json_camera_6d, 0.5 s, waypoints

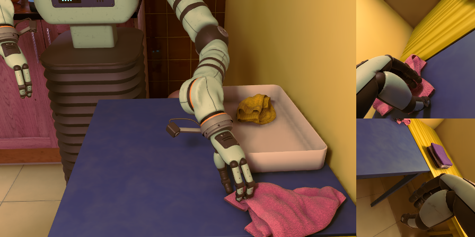R -364 -67 864, 1 88 47, 52 39 -76, 22, tips 13 22 105, 18 57 106, 4 57 105. L 107 140 692, 15 96 23, -45 -14 88, 26, tips 12 -20 104, 18 -59 105, 3 -59 106. Base. Camera 1271, -1 -88 -48
{"right": {"position": [-0.364, -0.067, 0.864], "rotation": [0.852, -0.251, 0.458, 0.523, 0.395, -0.756], "gripper": 0.022, "thumb": [0.013, 0.022, 0.105], "index": [0.018, 0.057, 0.106], "middle": [0.004, 0.057, 0.105]}, "left": {"position": [0.107, 0.140, 0.692], "rotation": [-0.880, 0.237, -0.411, -0.449, -0.137, 0.883], "gripper": 0.026, "thumb": [0.012, -0.020, 0.104], "index": [0.018, -0.059, 0.105], "middle": [0.003, -0.059, 0.106]}, "base": [0.000, 0.000, 0.000]}

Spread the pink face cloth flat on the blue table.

{"right": {"position": [-0.364, -0.066, 0.863], "rotation": [0.852, -0.251, 0.459, 0.523, 0.396, -0.755], "gripper": 0.022, "thumb": [0.013, 0.022, 0.105], "index": [0.018, 0.057, 0.106], "middle": [0.004, 0.057, 0.105]}, "left": {"position": [0.107, 0.142, 0.693], "rotation": [-0.880, 0.238, -0.411, -0.449, -0.135, 0.883], "gripper": 0.010, "thumb": [0.013, -0.027, 0.104], "index": [0.018, -0.049, 0.105], "middle": [0.003, -0.049, 0.105]}, "base": [0.000, 0.000, 0.000]}
